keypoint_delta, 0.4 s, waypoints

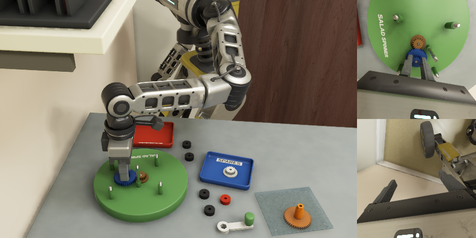R -88 1073 1535, 0 100 0, 45 0 -89, 110. L -129 637 675, 0 100 -1, 1 -1 -100, 22. Base. Camera 1532, 0 58 82, 100 0 0

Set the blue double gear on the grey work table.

R500500500 L499489500501500521502500479
